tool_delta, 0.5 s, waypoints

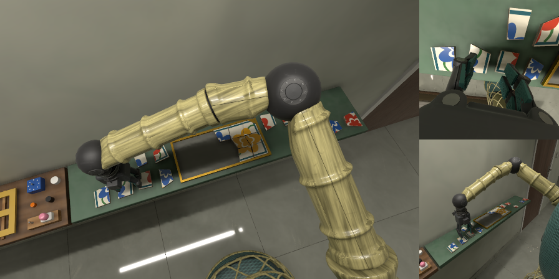R -303 796 212, 1 100 0, 99 -1 16, 59. Base. Camera 856, -3 91 41, 100 4 0

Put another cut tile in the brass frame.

R490476507501501499500 B500500500
